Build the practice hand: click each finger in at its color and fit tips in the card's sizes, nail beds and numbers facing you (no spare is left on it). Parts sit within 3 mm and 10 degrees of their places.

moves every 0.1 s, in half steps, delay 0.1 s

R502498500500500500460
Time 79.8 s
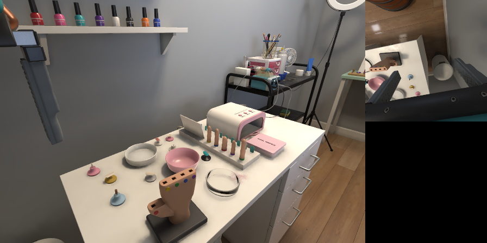C525 R458523279500600500426500433110

R507500506500500500460
R513504517500500500460
R527512538500500500460
R542522564500500500463
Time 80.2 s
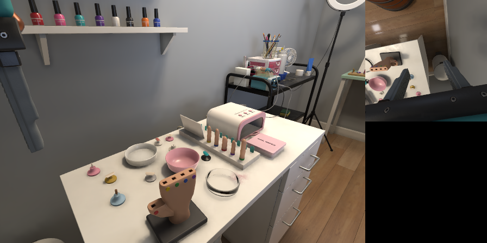C525 R459524281500600500426500433058

R555530587
R565536601500502500500
R567540608
R569542608
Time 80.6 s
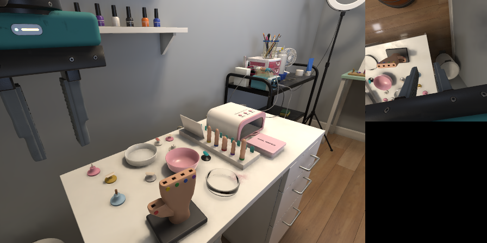C525 R468530296500600500425500434032

R569542608
R569542610
R569542610502502500500
R569540610
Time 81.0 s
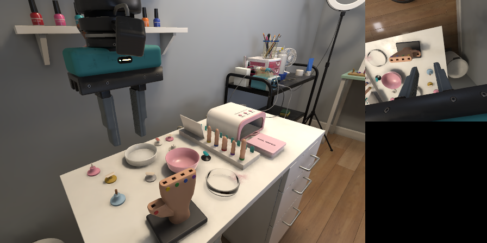C525 R480538316500600499425500434032

R569540608
R569542608
R567542610
R567542610
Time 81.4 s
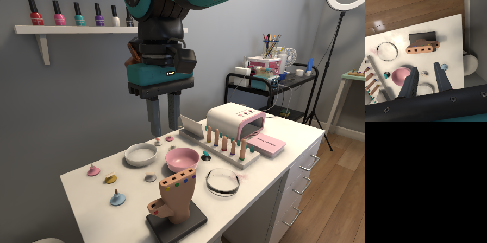C525 R492545335500600499425499434032

R567540610502502500500
R569542608
R567540608
R567542608
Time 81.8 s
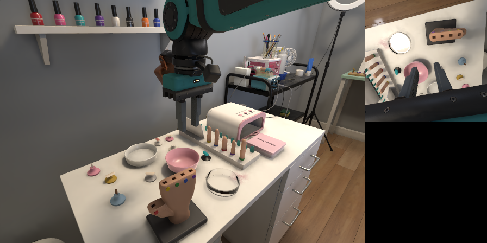C525 R505553355499600500424499435032

R567542608500502498500
R567542608
R567540608
R567542608
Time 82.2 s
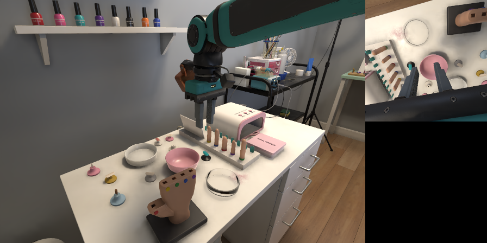C525 R517561374500600499423499436032

R567542608
R565542608
R564538603502502500500
R559536598
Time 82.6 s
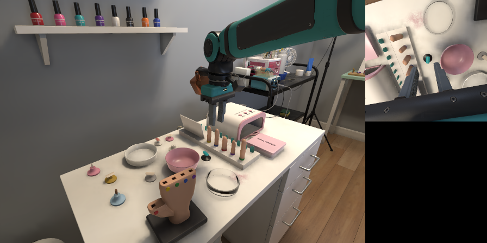C525 R529569394500600499423499436032

R549530580
R535520556
R520510531
hold
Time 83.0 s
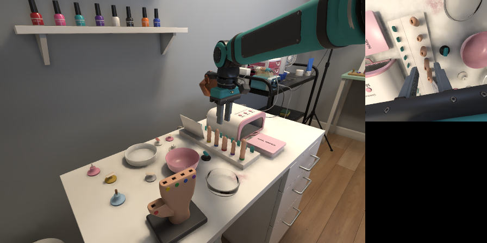C525 R537574408499600500423499437032

hold
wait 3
R501496496
R499494494
hold
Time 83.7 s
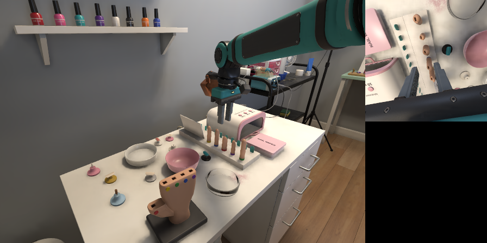C525 R538575408500600500423500437032

hold
hold
hold
R501508496
R504524493
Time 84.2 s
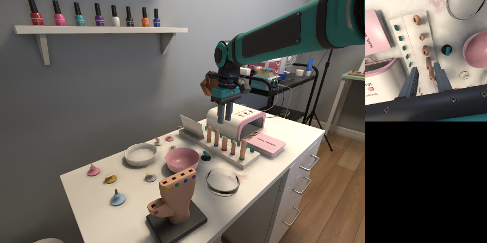C525 R538574408500600500423500437032

R507552485500498500500
R510574482
R508586483500498500500
R504584489
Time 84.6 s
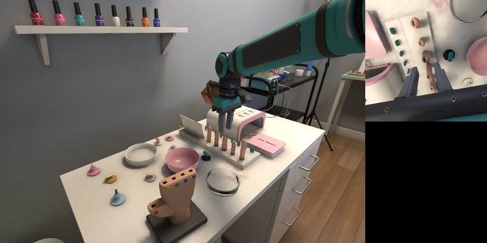C525 R539584406500600500423500436032

R501566494
R501546496
R501524496
hold
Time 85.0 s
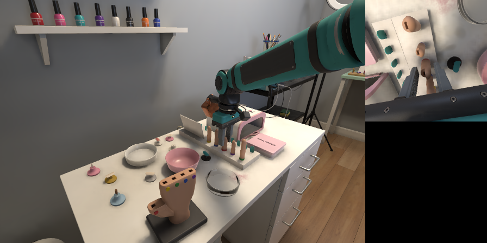C525 R539596405500600500423500436032

hold
hold
R500496498500500500468
hold
hold
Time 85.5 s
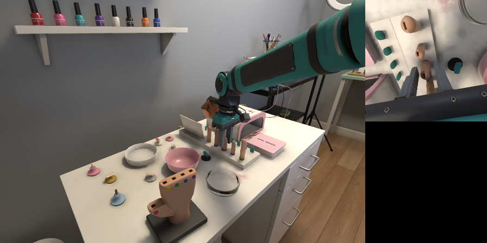C525 R539597405500600500423500436023

hold
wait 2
R498472498
R498444498
R497414495500510500500
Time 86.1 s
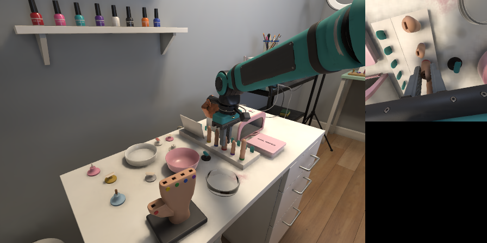C525 R539595405500600500423499436019

R494400491500520500500
R488394479500532500500
R481394465500540498500
R468404448500544498500
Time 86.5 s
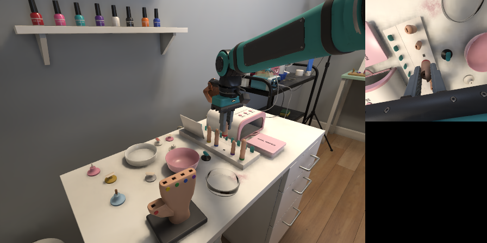C525 R538578403500600500415499447019

R459416434500546500500
R449438422500546500500
R445452413500546500500
R442470406500546500500
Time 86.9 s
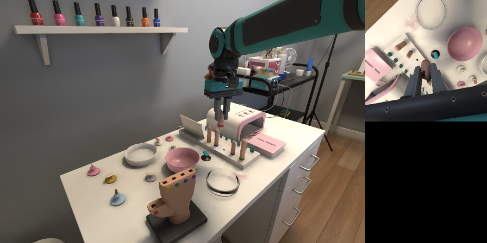C525 R530565392500600500404500473019

R438478403500546500500
R438484403500546500500
R438486403500546500500
R438486403500544502500
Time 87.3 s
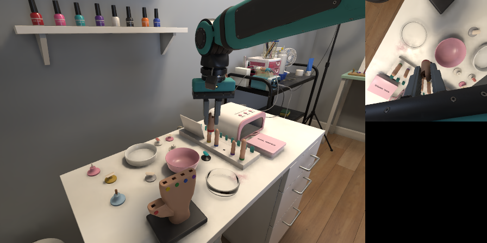C525 R519561375500600500400500501019

R436486403498544502500
R436486403498546502500
R438488403498546500500
R438486403500546500500
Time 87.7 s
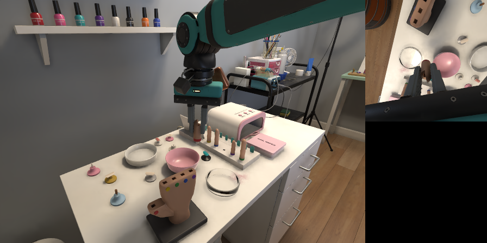C525 R508559359500600500404500529019

R438488403500546500500
R438488403500546500500
R438492403500546500500
R438496403500544500500
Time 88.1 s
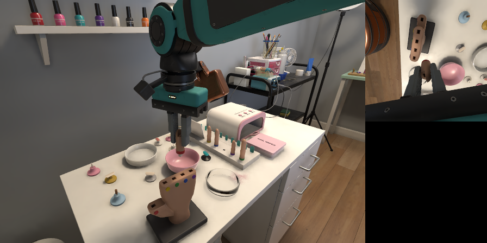C525 R496558342500600500416500555019

R440500406500544502500
R448512418498540502500
R459526432498536502500
R474540458498530500500
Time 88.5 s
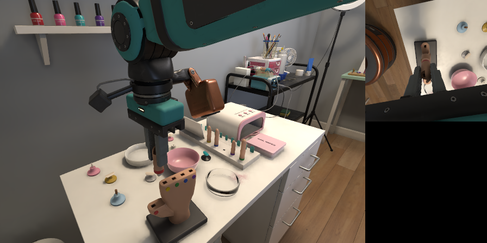C525 R486559326500600500434500575019

R488552477500524500500
R496550491
R500542498500506502500
R502524500
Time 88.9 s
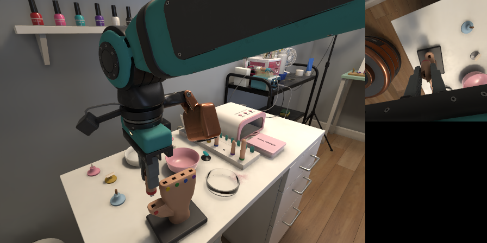C525 R483568322500600500444500583019

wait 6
R502498500
hold
hold
hold
R501504504
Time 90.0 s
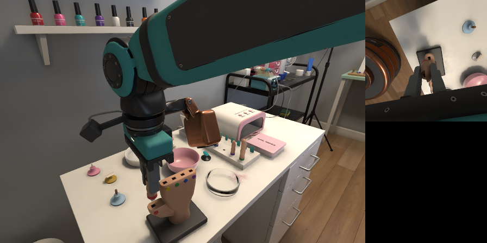C525 R483570322500600500444500583018

R500512508
R500520510500502498500
R498524510
R499526506
